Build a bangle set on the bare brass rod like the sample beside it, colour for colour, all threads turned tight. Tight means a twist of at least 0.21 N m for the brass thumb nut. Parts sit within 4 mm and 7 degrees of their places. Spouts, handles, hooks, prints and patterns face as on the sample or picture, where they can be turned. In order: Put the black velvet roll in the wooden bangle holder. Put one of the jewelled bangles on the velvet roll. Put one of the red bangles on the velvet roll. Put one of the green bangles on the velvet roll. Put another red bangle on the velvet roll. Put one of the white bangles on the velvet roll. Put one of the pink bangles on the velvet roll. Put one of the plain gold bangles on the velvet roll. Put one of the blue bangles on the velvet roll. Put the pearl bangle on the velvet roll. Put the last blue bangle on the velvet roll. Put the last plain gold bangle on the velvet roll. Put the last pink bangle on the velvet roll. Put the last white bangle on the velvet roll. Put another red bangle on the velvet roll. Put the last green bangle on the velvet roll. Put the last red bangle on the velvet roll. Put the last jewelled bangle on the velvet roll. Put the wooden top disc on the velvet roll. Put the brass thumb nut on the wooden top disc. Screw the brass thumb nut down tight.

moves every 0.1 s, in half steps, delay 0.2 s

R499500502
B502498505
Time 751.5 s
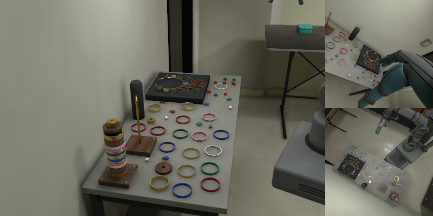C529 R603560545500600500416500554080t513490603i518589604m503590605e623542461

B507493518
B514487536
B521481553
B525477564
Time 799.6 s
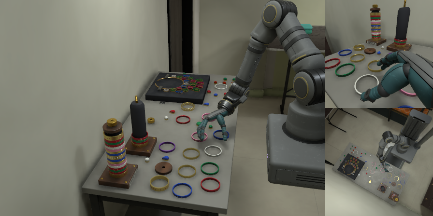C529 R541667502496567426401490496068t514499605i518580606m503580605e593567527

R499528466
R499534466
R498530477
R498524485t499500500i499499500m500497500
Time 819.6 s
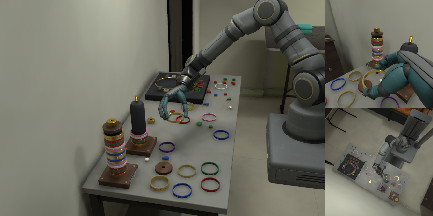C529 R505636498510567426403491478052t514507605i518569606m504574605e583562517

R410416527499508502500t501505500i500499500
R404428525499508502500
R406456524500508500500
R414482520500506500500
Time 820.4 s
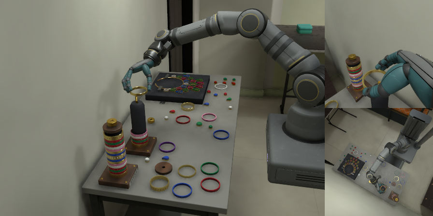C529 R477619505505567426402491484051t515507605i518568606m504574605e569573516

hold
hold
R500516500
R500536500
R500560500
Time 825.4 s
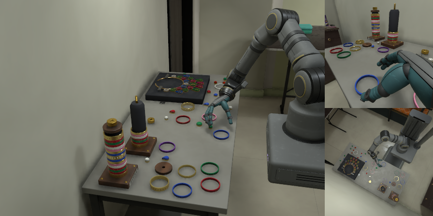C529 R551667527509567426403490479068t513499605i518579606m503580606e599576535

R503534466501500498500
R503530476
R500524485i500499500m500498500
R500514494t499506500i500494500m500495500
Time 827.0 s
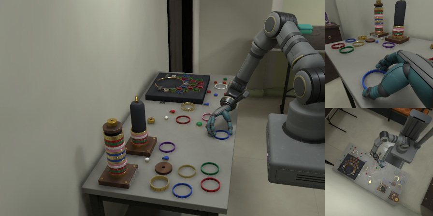C529 R551674521509567426403490479053t514506605i518570606m503575606e598578536

R459404491500502500500
R442388486t500505499
R428388484i500499499m500496499
R417392483500502500500m500495499
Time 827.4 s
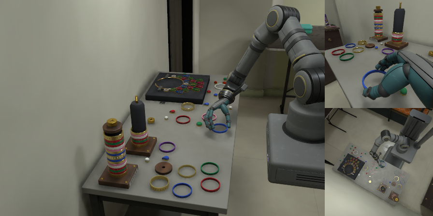C529 R547662520509567427403491479052t514507605i518568606m503574606e598568530

R408398481498504501500t499506500i500498499m500494499
R404402480
R398408478498504501500
R394412477
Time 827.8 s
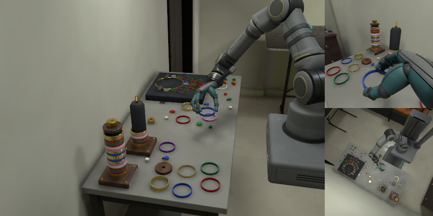C529 R532643517508567426402491481050t514507604i518567605m503574605e595560522

R390418476500504500500
R386426477
R382432476500504500500
R378444476
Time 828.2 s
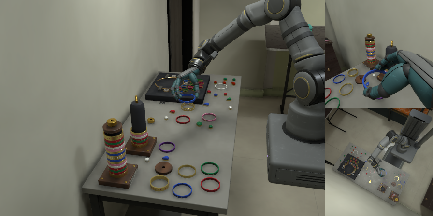C529 R514627513507567426402491482050t513507605i518566605m503574605e590559517

R374456475499504502500
R375476478
R383494480499504502500
R407510484
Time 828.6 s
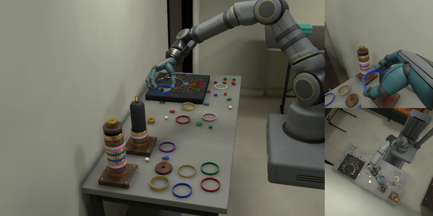C529 R492618508506567426402491484050t513507605i518566605m503574605e579565517

R432518489
R464516496
hold
hold
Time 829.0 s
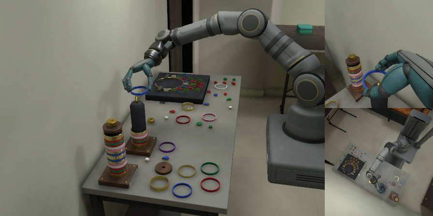C529 R477619505505567426402490484050t513507605i518566605m503574605e569574516

R502500501500502500500
hold
hold
R501514502
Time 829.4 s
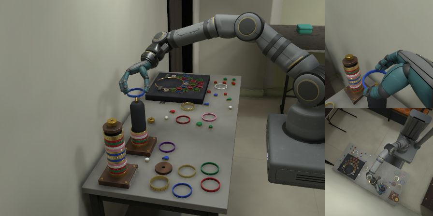C529 R476620505504567426402490485050t513507605i518566605m503574605e569574516

R502534501
R502556501
R502572501
R500588500
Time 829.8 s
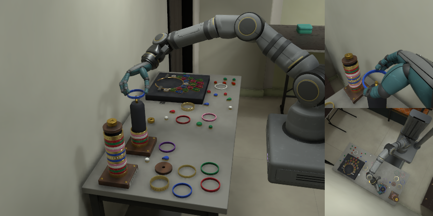C529 R476623505504567426402490486050t513507605i518566605m503574605e568575517

R500598500
R500598500
R502590501t499506500i499496501m501494500
R501572502
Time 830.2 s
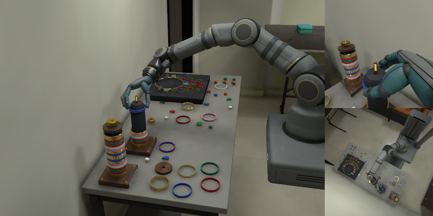C529 R476638505504566425402490485051t513507605i518568605m503574605e566583520

R502556501
R502540501
R502526501t499505500i500497500m500495500
R501514502t500502500i500499500m500498500
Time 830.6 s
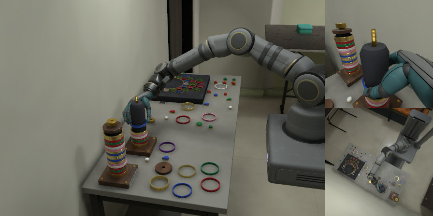C529 R476651505504566425402490485051t513507605i518568606m504574606e564589521

R501510502t500499500i500501500m500501500
Ri500501500m500501500
Rt500498500i500502500m500502500
Rt500497500i500502500m500503500
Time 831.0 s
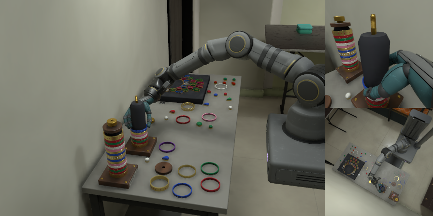C529 R476654505504567426402490485053t513506605i518569606m504575606e564591521

Rt500494500i500508500m500506500
Rt500494500i500509500
Rm500502500
R499498502m500499499
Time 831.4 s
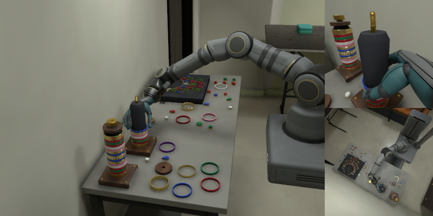C529 R476654505504567426402490486064t513501605i518576606m503580606e564591521

R500498516500502500500
R502498536500504500500
R510502569500510500500i499500499
R521504595500514500500
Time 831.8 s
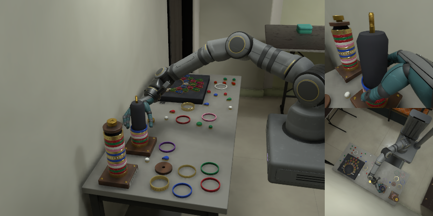C529 R476654507504567426401490486068t513499605i518580606m504579605e564591522

R537510612500516500500
R550514618500518500500
R563518615500518500500
R568518612500518500500
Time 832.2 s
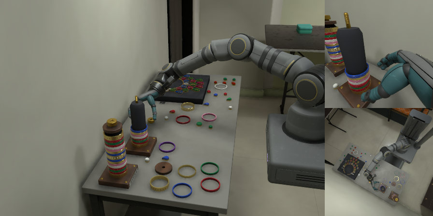C529 R481655525497567426401490495068t513499605i517579605m504579605e568594527

R576520606500518500500
R579522605502518501500
R582522602500518500500
R584520600500518500500
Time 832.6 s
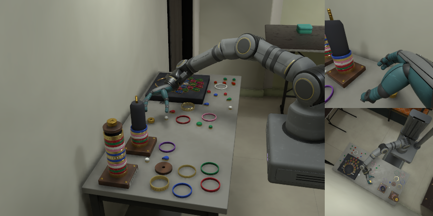C529 R493659545488567426401490507068t513499605i517579605m504579605e576596533

R585520598500518500500
R587520597500518500500
R587520597500518500500
R586516594500516500500
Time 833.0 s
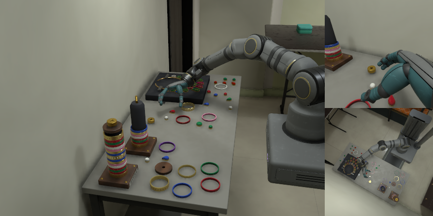C529 R508663562480567428402490518068t513499605i517579605m504579605e585600538

R578512586501516498500
R566510575501514498500
R549506555500510500500
R533504536500506500500
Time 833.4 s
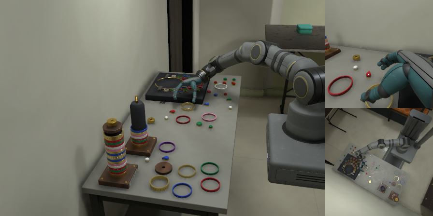C529 R522665578473567431404490527068t513499605i517579605m504579605e591607541

R516502517
hold
hold
hold
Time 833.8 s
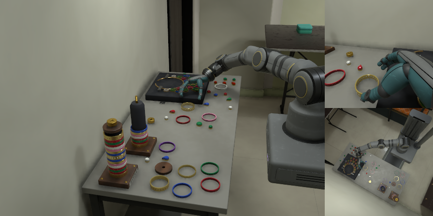C529 R526666583472567431405490530068t513499605i517579605m504579605e592612542

hold
R500498500
R496502493
R490510483
R485522471
R486530467
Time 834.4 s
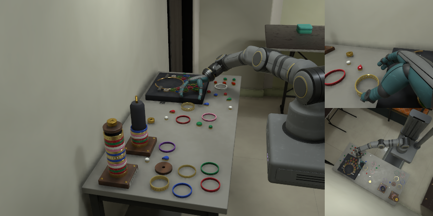C529 R525666582472567431405490530068t513499605i517579605m504579605e592611542

R489532472
R493526481
R494518490t500505500i500494500m500495500
R497510495t500509500
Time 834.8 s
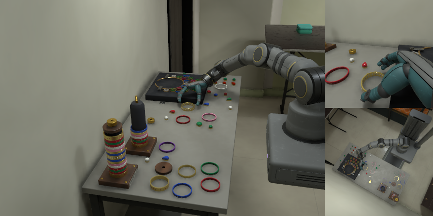C529 R523671577472567431405490530068t513499605i517579605m504579605e593608542

Rt500504500i500494500m500495500
Rt500504500i500495500m500495500
Rt499500500i500498500m500499500
Rt500505500i500497500m500499500
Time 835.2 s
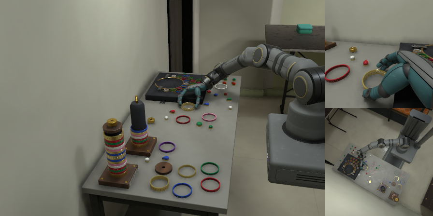C529 R523673577472567431405490530056t513505605i517573605m504575605e592609542

Rt500507500i500496500m500498500
hold
Rt500507500i500496500m500495500
Ri500497500m500494500
R500498500t500507500
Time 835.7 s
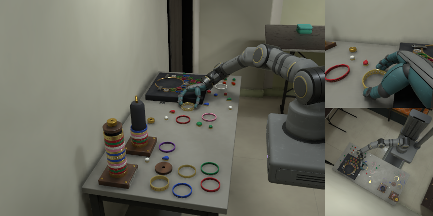C529 R523673577472567431405490530051t513507605i517568605m504575605e592609542

R500496500i500498500
R498486499m500494499
R495474496500498500500m500493499
R489450487500494500500
R479422471500490500500
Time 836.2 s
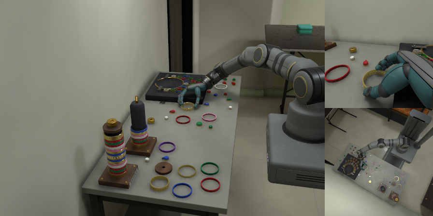C529 R523672577472567431405490530049t513508605i517565605m503575605e593607542

R467400455500486500500
R458392441500484500500
R451394430500484500500
R447400423500484500500
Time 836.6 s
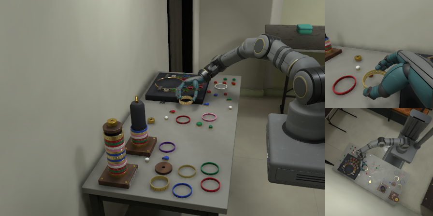C529 R519658571476567430403490524049t513507605i517565605m503574605e592594540

R442406417500484500500
R441412415500484500500e474436460
R436416410500484500500
R436420408500484500500
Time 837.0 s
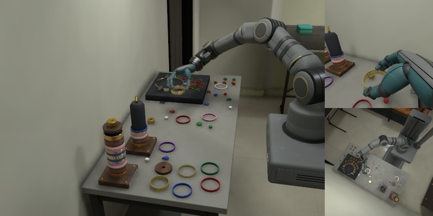C529 R510641558483567428402490514049t513507605i517565605m503574605e589580534

R433424405498484499500
R434428403498482499500t499507499
R432434402499484502500
R430440400499484502500
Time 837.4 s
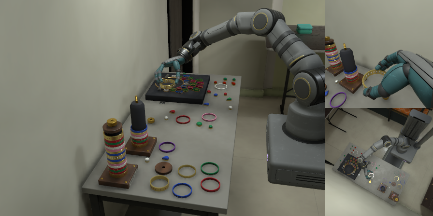C529 R499627542490567427401491505049t513507605i517565605m503574605e584572527

R428452395500484500500t499506500m501495500
R426462392500484500500t499504500i500501500
R429480395500484500500t499503500i500502500m501496500
R437498406500486500500t499502500i501503500
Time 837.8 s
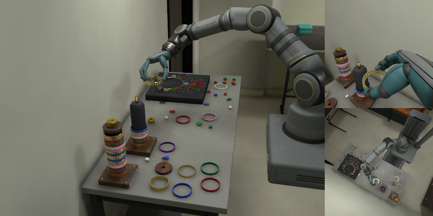C529 R487617523498567426401490495049t513507604i517565605m503575605e577570520

R451510424500490500500
R465516447499494502500t500506500i500499500m500494499
R481512470499496502500t501508500
R491506489i500497500m500494499
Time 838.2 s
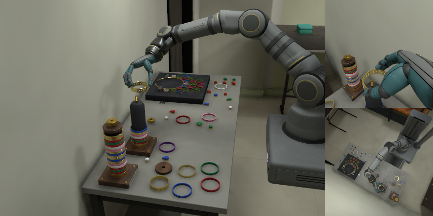C529 R477617507504567426401491487052t512506604i518567605m504575606e570573516

R497502497
hold
hold
Rt500506500i500501500
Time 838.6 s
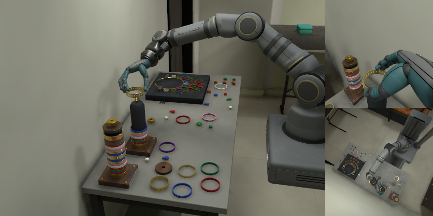C529 R475618505504567426402490485049t513507605i518565605m504575605e569574516

R502506501t500505500m500495500
R504522501t500504500i500502500
R504542501t500505500i500501500
R503560503t500506500m500494499
R502576501t500507500i500498500m500493499
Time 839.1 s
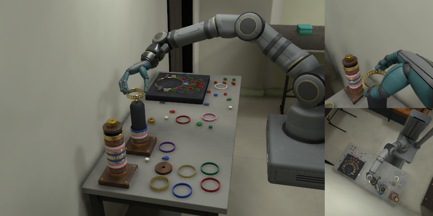C529 R476621505504567426402490485050t513507605i518566605m503575606e569575517

R502590501
R500592500
R500588500m500494500
R501578502i499496500
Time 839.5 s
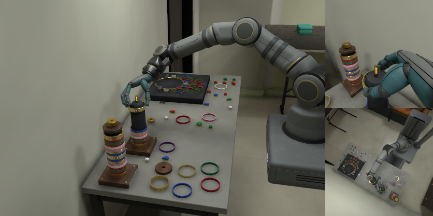C529 R476636505504567426402490485051t513507605i519567605m503574605e567581519

R501562502
R501544502
R502530501
R502518501t500503500i500498500m500496500
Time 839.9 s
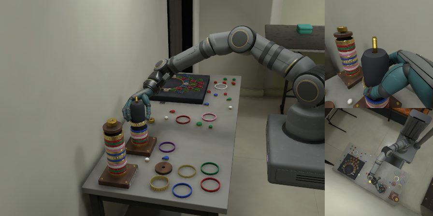C529 R476648505504567426402490485051t513508605i518568605m503575606e565587521

R502512501t500499500i501500500m500499500
Ri500501500m500501500
Rt500498500i500502500m500502500
Rt500498500i499502500m500503500
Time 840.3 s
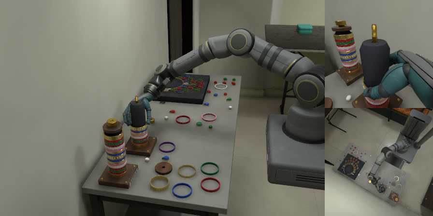C529 R476651505504567426402490485053t513506605i519569605m503575606e565589521

Rt500497500i500503500m500503500
Rt500494500i500510500m500506500
Ri500509500m501503500
Rt500496500m501501500
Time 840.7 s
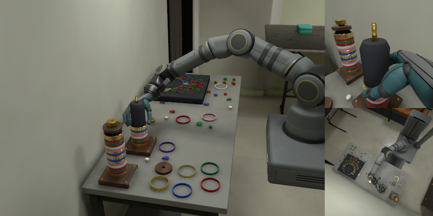C529 R476651505504567426402490485060t513503605i518573606m503579606e565589521

R500498508i499502500
R497498524500498500500
R500498552500494500500
R508500583500488500500
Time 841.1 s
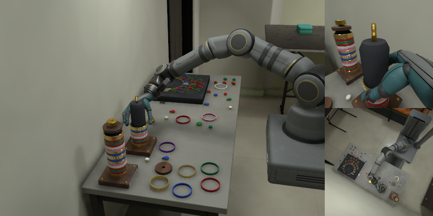C529 R476650506504567426402490485068t513499605i518580606m504581606e565589521

R534504593500484500500
R563508580501484498500
R586514541500484500500
R600518492498484499500
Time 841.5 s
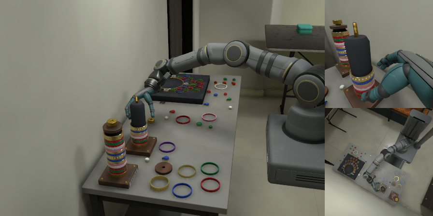C529 R481651520510567427403490477068t513499605i518580606m504580606e564600524

R598520446498482499500
R587522412501480498500
R570522391501480498500
R554522380500480500500
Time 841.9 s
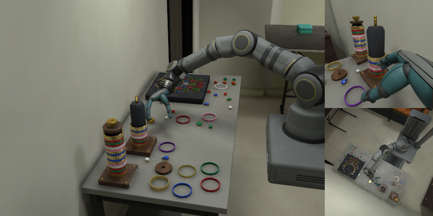C529 R497655515518567428406490468068t513499605i518580606m504580606e572588528

R539522374500482500500
R529522373500480500500
R519522370500480500500
R512522368500480500500
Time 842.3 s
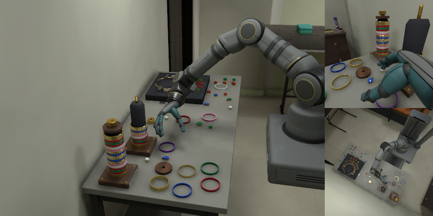C529 R506659494526567430410490457068t513499605i518580606m504580606e573581525

R505524369500482500500
R501524369500482500500
R499524377500484500500
R495520391500486500500e456516463
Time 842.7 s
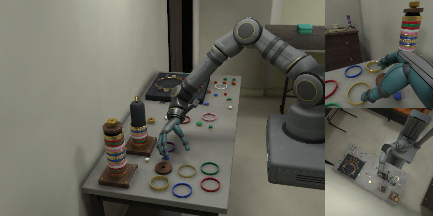C529 R508663471534567434416490447068t513499605i518580606m504580606e568581520

R495518413500488500500
R496512439500492500500
R498508464500496500500
hold
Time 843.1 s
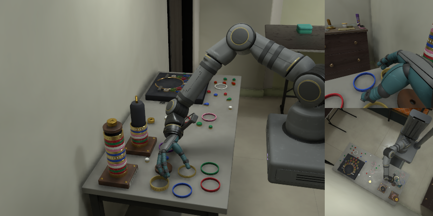C529 R507666454539567437420490440068t513499605i518580606m504580606e561584515

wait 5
R499498502
hold
hold
R507508491
R514518479
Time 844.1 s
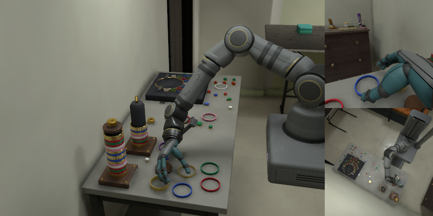C529 R507667452539567437421490440068t513499605i518580606m504580606e561584514

R520530472
R518534472
R514532481
R508522488t500502500i500499500m500499500
